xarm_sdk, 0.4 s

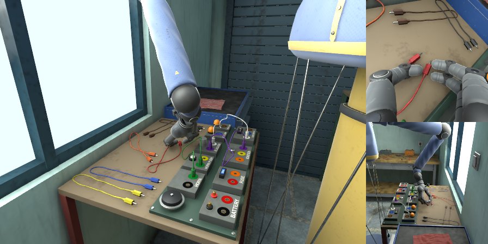R 523 -302 22, 9 -66 -75, -91 -36 21, 18, tips 0 -21 159, 15 19 160, -15 19 160. Base. Camera 600 581 453, -10 -93 -36, -99 10 1
arm.set_servo_cartesian([522.9, -301.9, 22.0, 164.5, -39.2, -58.7])
arm.set_gripper_position(100)
arm.move_thumb(0.0, -21.0, 159.0)
arm.move_index(15.2, 19.3, 160.0)
arm.move_middle(-15.2, 19.5, 160.3)
base.move(0.0, 0.0, 0.0)

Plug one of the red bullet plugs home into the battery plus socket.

arm.set_servo_cartesian([521.0, -303.9, 10.8, 164.4, -39.0, -59.0])
arm.set_gripper_position(102)
arm.move_thumb(0.0, -20.9, 158.9)
arm.move_index(15.2, 19.1, 160.2)
arm.move_middle(-15.2, 19.4, 160.3)
